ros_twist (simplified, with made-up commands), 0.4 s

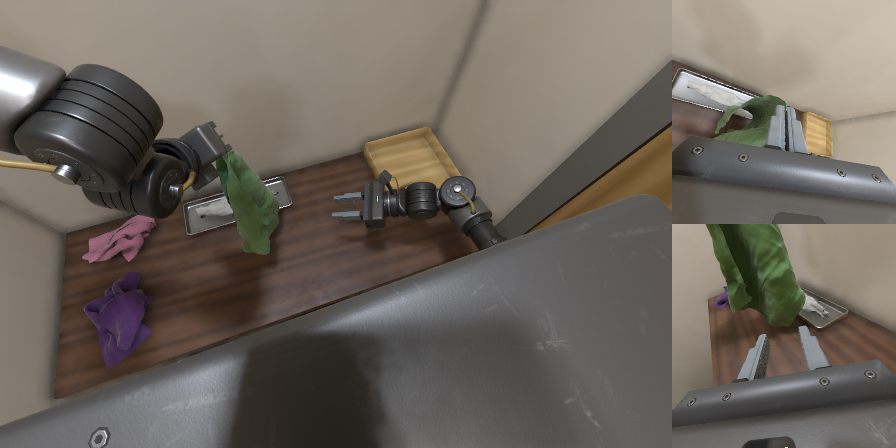R 473 -158 163, 41 87 -29, 90 -43 0, 40. L 517 56 430, 74 -31 -59, -4 -91 42, 2. Base. Camera 110 -21 820, 43 -16 -89, -34 -94 0

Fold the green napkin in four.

right_twist: {linear: {x: 0.000, y: 0.000, z: 0.000}, angular: {x: 0.00, y: 0.00, z: 0.00}}
right_gripper: {position: 0.040}
left_twist: {linear: {x: -0.003, y: -0.001, z: 0.003}, angular: {x: 0.50, y: -0.20, z: -0.40}}
left_gripper: {position: 0.003}
cmd_vel: {linear: {x: 0.000, y: 0.000}, angular: {z: 0.000}}
